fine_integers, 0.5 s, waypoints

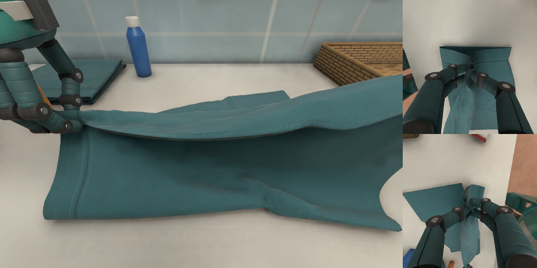R 332 -253 198, 1 0 -100, -100 0 -1, 0, tips 0 -6 143, 12 8 145, -12 7 145. L 373 174 111, -1 -1 -100, 100 2 -1, 1, tips 0 8 142, 12 -10 145, -12 -11 145. Base. Head 0 42. Camera 192 0 246, 74 0 -67, 0 -100 0
33209,-25253,19754,-22231,22171,-91,0,0,-638,14261,1152,782,14504,-1152,731,14531,37349,17449,11090,22043,22378,-229,88,0,754,14210,1152,-997,14518,-1151,-1091,14505,0,0,0,-17,7342

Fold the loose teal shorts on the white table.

39411,-24782,19399,-22221,22151,-128,0,0,1222,13233,1152,-779,13770,-1151,-961,13700,38505,17688,10977,21809,22124,-589,0,0,-983,13271,1152,684,13717,-1151,499,13763,-11,-1,0,-27,7339
